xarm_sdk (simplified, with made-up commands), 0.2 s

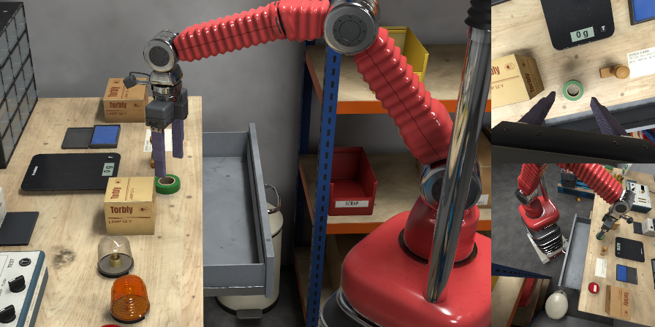R 566 313 971, -1 2 -100, 39 -92 -3, 88. Camera -504 1259 1797, 57 -65 -50, -75 -67 1
arm.set_servo_cartesian([566.4, 312.8, 970.9, -178.4, 0.2, 22.9])
arm.set_gripper_position(582)

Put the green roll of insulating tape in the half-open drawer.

arm.set_servo_cartesian([578.0, 324.2, 967.6, -179.8, 0.1, 24.5])
